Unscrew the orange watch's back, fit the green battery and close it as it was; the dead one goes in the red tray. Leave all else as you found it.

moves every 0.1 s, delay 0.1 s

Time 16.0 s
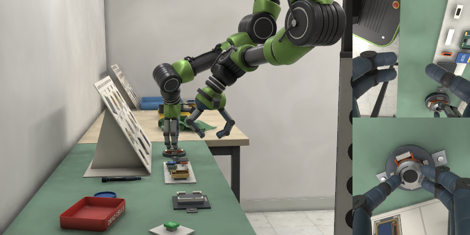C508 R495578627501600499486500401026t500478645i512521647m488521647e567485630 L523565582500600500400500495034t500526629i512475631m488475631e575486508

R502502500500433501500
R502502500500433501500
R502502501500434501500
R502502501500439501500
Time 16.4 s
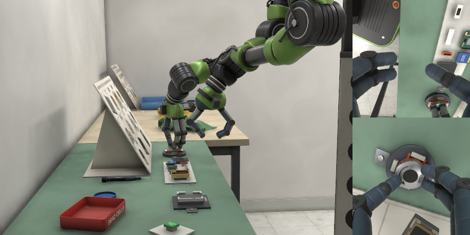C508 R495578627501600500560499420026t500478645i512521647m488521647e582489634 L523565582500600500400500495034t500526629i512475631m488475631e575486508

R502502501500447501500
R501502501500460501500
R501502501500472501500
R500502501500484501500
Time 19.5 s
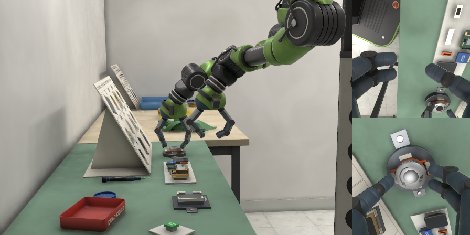C508 R495578627500600500598500479046t500468645i512531646m488531646e592491637 L523565582500600500400500495034t500526629i512475631m488475631e575486508

R501500500500544500500
R500500501500556500500
R499499501500563500500
R500499501501567500500
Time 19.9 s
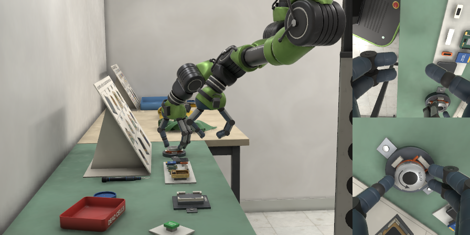C508 R496579628500600499575499433046t500468645i512531646m488531646e587490636 L523565582500600500400500495034t500526629i512475631m488475631e575486508

R500499500501568500500
R500499500501569500500
R500499500500568500500
R501498500500568499500
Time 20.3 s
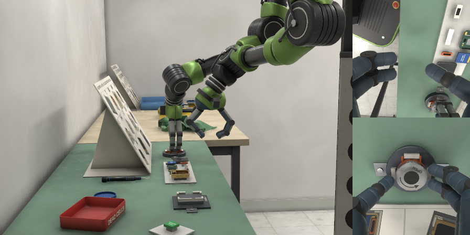C508 R495579628499600500505500400046t500468645i512531646m488531646e574487631 L523565582500600500400500495034t500526629i512475631m488475631e575486508

R502498500500568499500
R502498500500569498500
R502499500499569499500
R501499501499568499500
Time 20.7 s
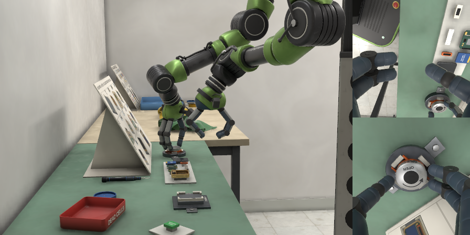C508 R495579628499600501431500427046t500468645i512531646m488531646e559481630 L523565582500600500400500495034t500526629i512475631m488475631e575486508

R501499501499568499500
R501499501499568499500
R502499500499569499500
R502499500499568500500
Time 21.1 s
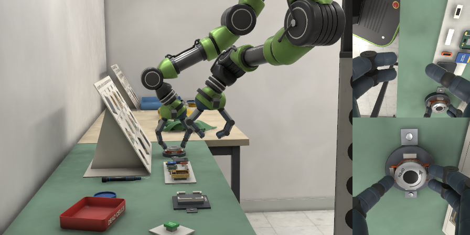C508 R495579628499600501400499499046t500468645i512531646m488531646e551477633 L523565582500600500400500495034t500526629i512475631m488475631e575486508

R502499500499568500500
R501499501499566501500
R501499501499561500500
R502499500499553501500
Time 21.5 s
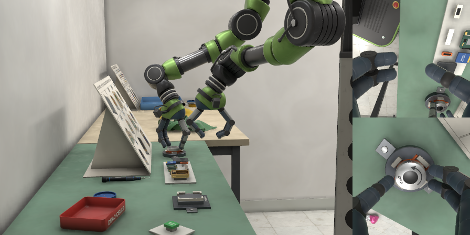C508 R495579628500600501429499570046t500468645i512531646m488531646e557480639 L523565582500600500400500495034t500526629i512475631m488475631e575486508

R501499500499539501500
R501499500499526501500
R501499500499514501500
hold
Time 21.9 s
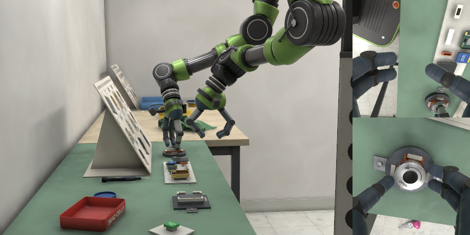C508 R495578628500600500466500594046t500468645i512531646m488531646e566485640 L523565582500600500400500495034t500526629i512475631m488475631e575486508

R501500500
R501500500500500500500
hold
R501499500
hold
Rt500505500i500495500m500495500
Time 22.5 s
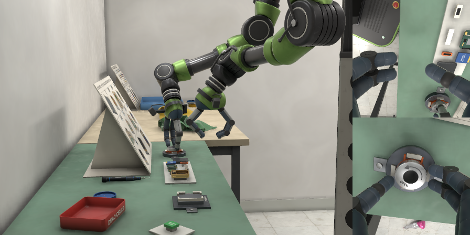C508 R495578628500600500469500595046t500468645i512531646m488531646e568485641 L523565582500600500400500495034t500526629i512475631m488475631e575486508

hold
hold
Rt500505500i500495500m500495500
Rt500499500i500496500m500496500
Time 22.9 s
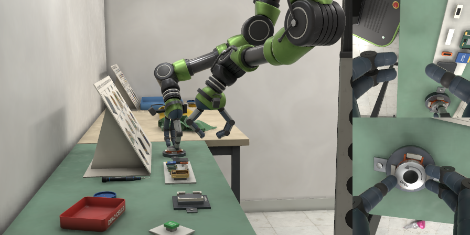C508 R495578628500600500469500595037t500472645i512527646m488526646e568485641 L523565582500600500400500495034t500526629i512475631m488475631e575486508

Rt500499500i500496500m500496500
Rt500501500i500501500m500501500
Rt500505499i500499500m500499500
Rt500508498i500498499m500498499
Rt500506499i500496499m500496499
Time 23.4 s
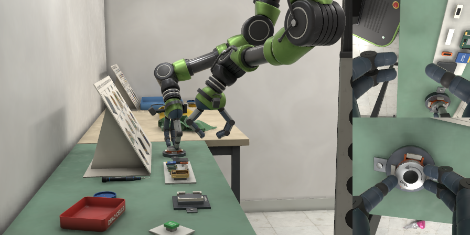C508 R495578628500600500469500595034t500473645i512525646m488524646e568485641 L523565582500600500400500495034t500526629i512475631m488475631e575486508

Rt500505499
R500499500
Rt500504499i500496499m500496499
Rt500505499i500496499m500495499
Rt500505499i500495499
Rt500506499m500494499
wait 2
R501500499501498500500
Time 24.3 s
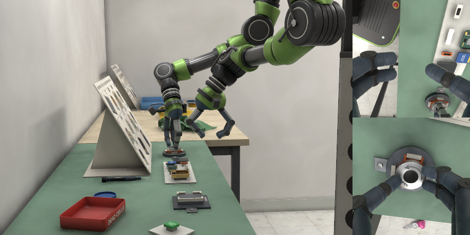C508 R495578628500600500469500595027t500478645i512522646m488522646e567485641 L523565582500600500400500495034t500526629i512475631m488475631e575486508

R501501499500495500500
R501501499500486500500
R501501500500475501500
R500501500500462500500
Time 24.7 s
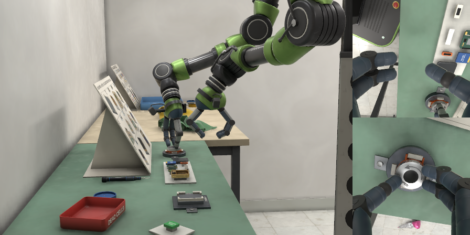C508 R495578628500600500460500592027t500478645i512522646m488522646e566485640 L523565582500600500400500495034t500526629i512475631m488475631e575486508

R500501500500449500500
R500501500501441500500
R501501499500436500500
R501501499501434500500
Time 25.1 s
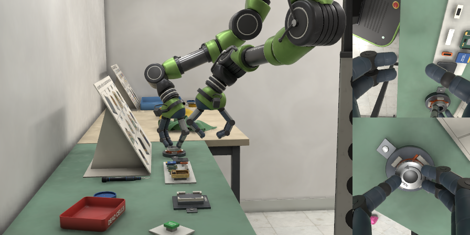C508 R495578628499600500416499555027t500478645i512522646m488522646e557480639 L523565582500600500400500495034t500526629i512475631m488475631e575486508

R501501499500433500500
R501501499501433500500
R501501500501434500500
R501501500501434500500
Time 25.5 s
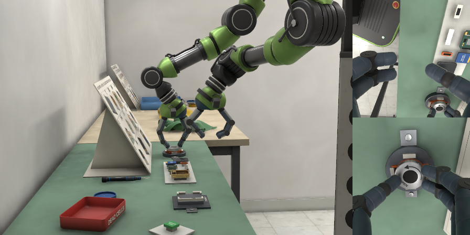C508 R495578628500600500402499481027t500478645i512522646m488521646e551477634 L523565582500600500400500495034t500526629i512475631m488475631e575486508

R501501500501433500500
R501501500501433500500
R501501500501433500500
R501501500500433500500
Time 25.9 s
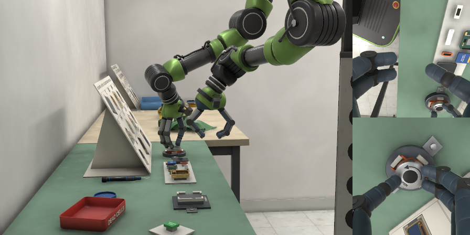C508 R495578627500600500443500418027t500478645i512522646m488521646e557480630 L523565582500600500400500495034t500526629i512475631m488475631e575486508

R501501501500433500500
R501501501500433501500
R501501501500434501500
R501501500500434501500
